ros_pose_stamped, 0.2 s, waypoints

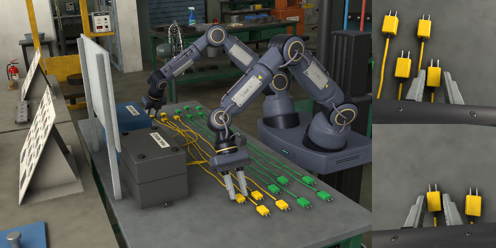R 576 -464 868, 10 -49 -87, -98 -21 1, 29. L 559 364 868, -1 50 -87, 100 2 0, 28. Camera 1033 1238 1456, -33 -88 -35, -93 37 -6
right_pose: {position: {x: 0.5762, y: -0.4638, z: 0.8675}, orientation: {x: 0.751, y: -0.607, z: 0.199, w: 0.166}}
right_gripper: {position: 0.0288}
left_pose: {position: {x: 0.5588, y: 0.3641, z: 0.8681}, orientation: {x: -0.676, y: -0.690, z: -0.181, w: 0.183}}
left_gripper: {position: 0.0280}

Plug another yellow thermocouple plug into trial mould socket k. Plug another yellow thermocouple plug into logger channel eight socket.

right_pose: {position: {x: 0.5763, y: -0.4638, z: 0.8675}, orientation: {x: 0.751, y: -0.607, z: 0.200, w: 0.166}}
right_gripper: {position: 0.0000}
left_pose: {position: {x: 0.5590, y: 0.3637, z: 0.8684}, orientation: {x: -0.676, y: -0.690, z: -0.181, w: 0.186}}
left_gripper: {position: 0.0000}
